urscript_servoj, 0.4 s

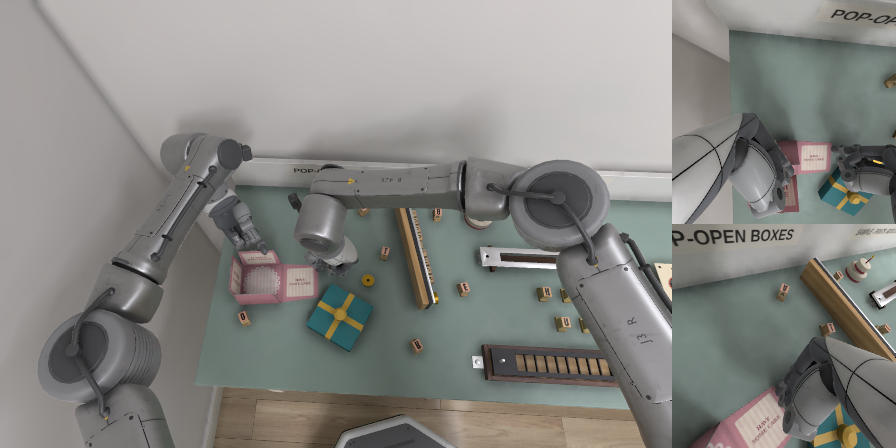R joints 98 20 -104 68 -74 71 -37, 610 83 18, -8 49 -87, 14 -86 -50, 0, tips 23 48 87, 18 54 135, 6 47 80, -11 44 71. L joints 77 41 -67 61 110 -104 62, 653 191 86, -83 -38 -41, -37 -17 91, 0, tips 22 -47 87, 19 -47 133, 7 -47 80, -11 -44 72. Torso joints 681. Base. Camera 323 110 784, 45 -10 -89, -24 -97 -1
servoj([1.7095, 0.3554, -1.8132, 1.1905, -1.2905, 1.2401, -0.6449]) # right
rq_move(255) # right
set_thumb([0.023, 0.048, 0.087]) # right
set_index([0.018, 0.054, 0.135]) # right
set_middle([0.006, 0.047, 0.080]) # right
set_ring([-0.011, 0.044, 0.071]) # right
servoj([1.3431, 0.7108, -1.1718, 1.0639, 1.9229, -1.8107, 1.0804]) # left
rq_move(255) # left
set_thumb([0.022, -0.047, 0.087]) # left
set_index([0.019, -0.047, 0.133]) # left
set_middle([0.007, -0.047, 0.080]) # left
set_ring([-0.011, -0.044, 0.072]) # left
set_torso([0.681])
set_base([0.000, 0.000, 0.0000])

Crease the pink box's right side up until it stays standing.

servoj([1.7582, 0.3463, -1.7876, 1.1624, -1.2499, 1.2894, -0.6610]) # right
set_thumb([0.022, 0.048, 0.087]) # right
set_index([0.018, 0.053, 0.134]) # right
servoj([1.3438, 0.7073, -1.1724, 1.0578, 1.9221, -1.8126, 1.0778]) # left
set_thumb([0.022, -0.048, 0.087]) # left
set_index([0.017, -0.056, 0.136]) # left
set_middle([0.007, -0.047, 0.081]) # left
set_ring([-0.010, -0.044, 0.072]) # left
set_torso([0.680])
set_base([0.000, 0.000, 0.0004])
